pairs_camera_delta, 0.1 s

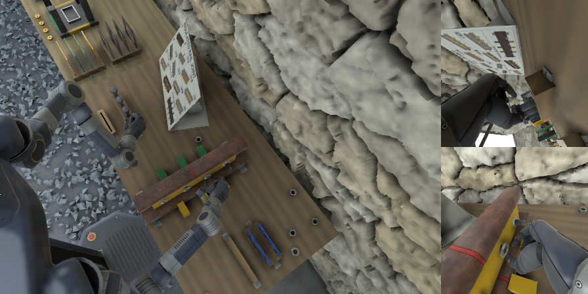R -42 139 1243, -44 -27 86, 83 -49 27, 10, tips 15 29 124, 15 65 125, 7 43 74, -10 40 66, -22 39 59. L -400 -129 1343, -55 -63 55, -83 49 -28, 21, tips 15 -22 124, 15 -71 126, 6 -44 74, -10 -40 66, -21 -39 59. Base. Camera 1286, 7 -40 -91

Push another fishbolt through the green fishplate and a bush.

R: position x=+0 y=+0 z=+0 rotation rx=+0.0 ry=-0.1 rz=+0.0 grip=-1 thumb thumb_x=-1 thumb_y=+1 thumb_z=+0 index index_x=+0 index_y=+0 index_z=+0 middle middle_x=-1 middle_y=+0 middle_z=+0 ring ring_x=+0 ring_y=+0 ring_z=+0 little little_x=+0 little_y=+0 little_z=+0 | L: position x=+0 y=+0 z=+1 rotation rx=-0.1 ry=+0.2 rz=+0.1 thumb thumb_x=+0 thumb_y=+0 thumb_z=+0 index index_x=+0 index_y=+0 index_z=-1 middle middle_x=+0 middle_y=+0 middle_z=+0 ring ring_x=+0 ring_y=-1 ring_z=+0 little little_x=+0 little_y=+0 little_z=+0 | base forward=+0 left=+0 turn_left=+0.0
